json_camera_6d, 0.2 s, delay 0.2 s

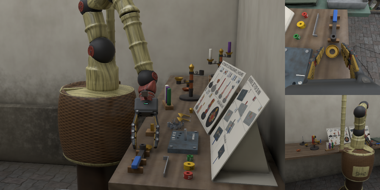R 10 178 1334, -4 88 -47, -100 -1 6, 65. Camera 499, -1 -98 -22
{"arm": {"position": [0.010, 0.178, 1.334], "rotation": [-0.051, -0.473, -0.879, -0.998, -0.011, 0.064], "gripper": 0.065}}

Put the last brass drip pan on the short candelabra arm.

{"arm": {"position": [0.010, 0.179, 1.333], "rotation": [-0.049, -0.473, -0.880, -0.998, -0.012, 0.062], "gripper": 0.025}}
